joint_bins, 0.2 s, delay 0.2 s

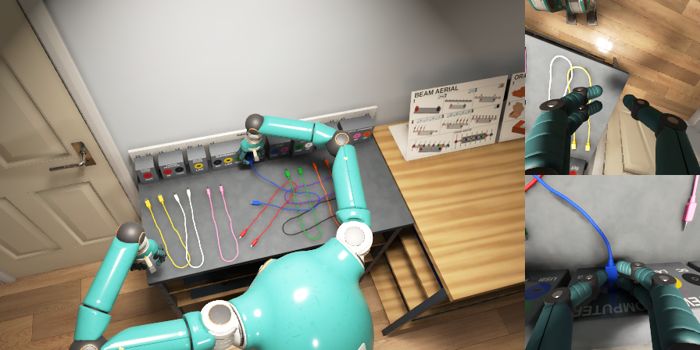R joints 115 59 -83 81 100 -82 -26, 603 -178 74, 8 5 -100, 29 95 7, 10, tips 0 -15 145, 12 12 147, -12 12 146. L joints 98 103 -55 124 112 -95 -41, 380 328 148, 1 -1 -100, 0 100 -1, 27, tips 0 23 146, 12 -21 147, -12 -21 147. Torso joints 409. Base. Camera -160 270 1384, 44 -29 -85, -53 -85 2

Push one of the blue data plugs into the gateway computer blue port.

128 127 128 125 128 128 126 0 128 129 127 128 127 127 128 127 128 128 128 128 128 128 128 128 54 128 128 128 128 128 128 128 128 128 128 128 128 128
